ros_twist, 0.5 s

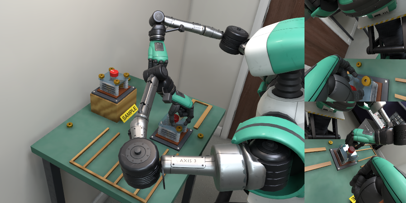R 533 -140 162, 0 0 -100, -61 79 0, 0, tips 21 44 80, 18 48 125, 6 44 74, -10 40 66, -23 39 60. L 372 -7 82, -1 1 -100, 77 64 0, 18, tips 15 -23 125, 15 -69 125, 6 -43 74, -10 -40 66, -21 -39 59. Base. Camera 127 748 709, 36 -74 -57, -87 -48 8

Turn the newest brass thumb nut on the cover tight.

right_twist: {linear: {x: 0.000, y: 0.000, z: 0.000}, angular: {x: 0.00, y: 0.00, z: 0.00}}
right_gripper: {position: 0.000}
right_thumb: {thumb_x: 0.000, thumb_y: 0.000, thumb_z: 0.000}
right_index: {index_x: 0.000, index_y: 0.000, index_z: 0.000}
right_middle: {middle_x: 0.000, middle_y: 0.000, middle_z: 0.000}
right_ring: {ring_x: 0.000, ring_y: 0.000, ring_z: 0.000}
right_little: {little_x: 0.000, little_y: 0.000, little_z: 0.000}
left_twist: {linear: {x: -0.030, y: 0.079, z: -0.001}, angular: {x: 0.00, y: 0.00, z: 0.00}}
left_gripper: {position: 0.017}
left_thumb: {thumb_x: 0.005, thumb_y: 0.003, thumb_z: 0.000}
left_index: {index_x: 0.000, index_y: 0.000, index_z: 0.000}
left_middle: {middle_x: 0.000, middle_y: 0.000, middle_z: 0.000}
left_ring: {ring_x: 0.000, ring_y: 0.000, ring_z: 0.000}
left_little: {little_x: 0.000, little_y: 0.000, little_z: 0.000}
cmd_vel: {linear: {x: 0.000, y: -0.001}, angular: {z: -0.001}}
